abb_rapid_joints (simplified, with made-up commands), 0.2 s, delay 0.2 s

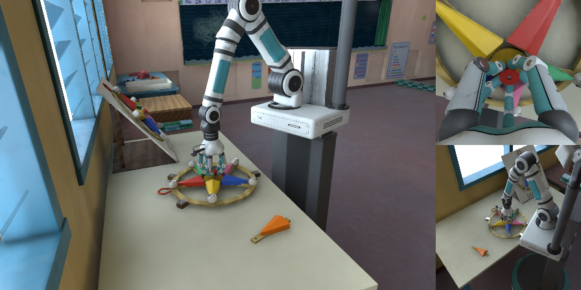R joints 13 28 133 0 18 126, 418 -80 61, 0 0 -100, -75 -66 0, 30, tips 0 -22 147, 18 -14 146, 20 14 146, -13 20 146, -22 -1 145. Torso joints 705. Base. Camera 1074 771 610, -58 -72 -37, -76 64 -5
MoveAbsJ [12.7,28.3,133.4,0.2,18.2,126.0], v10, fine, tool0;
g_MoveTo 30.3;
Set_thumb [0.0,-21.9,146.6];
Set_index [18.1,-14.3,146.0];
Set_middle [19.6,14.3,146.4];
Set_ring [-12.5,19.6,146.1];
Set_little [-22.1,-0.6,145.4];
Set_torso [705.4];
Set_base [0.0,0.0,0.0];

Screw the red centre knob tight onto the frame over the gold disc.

MoveAbsJ [12.7,28.3,133.2,-0.2,18.6,122.7], v10, fine, tool0;
g_MoveTo 33.2;
Set_thumb [0.0,-23.9,147.1];
Set_index [19.1,-14.4,146.0];
Set_middle [19.8,15.4,146.4];
Set_ring [-13.3,21.4,146.7];
Set_little [-23.1,-0.4,145.4];
Set_base [-0.1,0.0,0.0];
